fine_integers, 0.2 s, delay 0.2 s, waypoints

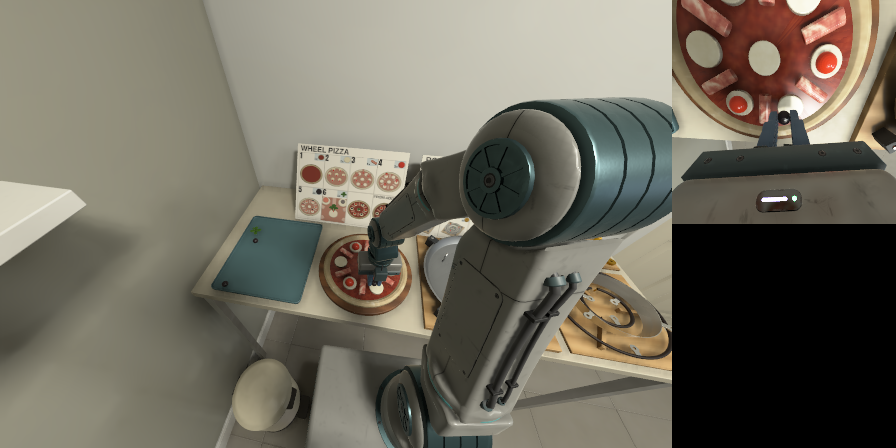R 354 91 68, -1 0 -100, 12 -99 0, 17. Base. Head 8 46. Camera 2 160 673, 68 9 -72, 13 -99 0
35406,9119,6834,-31345,-1917,92,1668,0,0,0,1335,8097

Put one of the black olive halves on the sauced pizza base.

35649,8150,4483,-31447,-1954,49,2668,-4,-4,6,1406,8061
